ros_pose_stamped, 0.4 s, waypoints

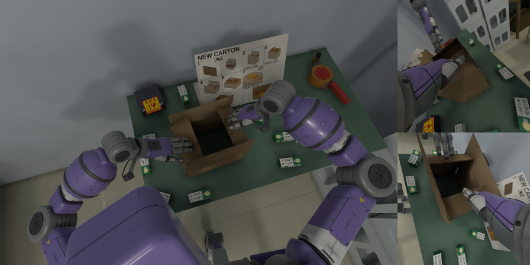R 464 -263 266, -31 -33 -89, 62 65 -45, 29, tips 56 104 75, 24 143 98, 4 153 102, -18 145 98. L 433 64 217, 0 2 -100, -17 99 2, 30, tips 56 -104 74, 27 -145 95, 4 -152 103, -17 -145 98. Base. Camera 222 -23 987, 35 -6 -94, -17 -99 0
right_pose: {position: {x: 0.4636, y: -0.2626, z: 0.2662}, orientation: {x: -0.360, y: -0.904, z: 0.216, w: 0.083}}
right_gripper: {position: 0.0292}
right_thumb: {thumb_x: 0.0557, thumb_y: 0.1037, thumb_z: 0.0747}
right_index: {index_x: 0.0240, index_y: 0.1426, index_z: 0.0979}
right_middle: {middle_x: 0.0045, middle_y: 0.1533, middle_z: 0.1021}
right_ring: {ring_x: -0.0179, ring_y: 0.1449, ring_z: 0.0976}
left_pose: {position: {x: 0.4326, y: 0.0637, z: 0.2173}, orientation: {x: -0.084, y: 0.996, z: 0.009, w: 0.001}}
left_gripper: {position: 0.0301}
left_thumb: {thumb_x: 0.0558, thumb_y: -0.1037, thumb_z: 0.0742}
left_index: {index_x: 0.0270, index_y: -0.1454, index_z: 0.0949}
left_middle: {middle_x: 0.0038, middle_y: -0.1521, middle_z: 0.1030}
left_ring: {ring_x: -0.0174, ring_y: -0.1448, ring_z: 0.0978}
base: {forward: 0.0000, left: 0.0000, turn_left: 0.000}

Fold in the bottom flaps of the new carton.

right_pose: {position: {x: 0.4615, y: -0.2434, z: 0.2257}, orientation: {x: -0.355, y: -0.906, z: 0.216, w: 0.085}}
right_gripper: {position: 0.0300}
right_thumb: {thumb_x: 0.0556, thumb_y: 0.1038, thumb_z: 0.0746}
right_index: {index_x: 0.0274, index_y: 0.1437, index_z: 0.0961}
right_middle: {middle_x: 0.0045, middle_y: 0.1532, middle_z: 0.1023}
right_ring: {ring_x: -0.0180, ring_y: 0.1448, ring_z: 0.0977}
left_pose: {position: {x: 0.4360, y: 0.0328, z: 0.1780}, orientation: {x: -0.080, y: 0.996, z: -0.048, w: 0.004}}
left_gripper: {position: 0.0315}
left_thumb: {thumb_x: 0.0558, thumb_y: -0.1037, thumb_z: 0.0741}
left_index: {index_x: 0.0270, index_y: -0.1451, index_z: 0.0956}
left_middle: {middle_x: 0.0042, middle_y: -0.1551, middle_z: 0.0996}
left_ring: {ring_x: -0.0174, ring_y: -0.1442, ring_z: 0.0984}
base: {forward: 0.0001, left: 0.0000, turn_left: 0.000}
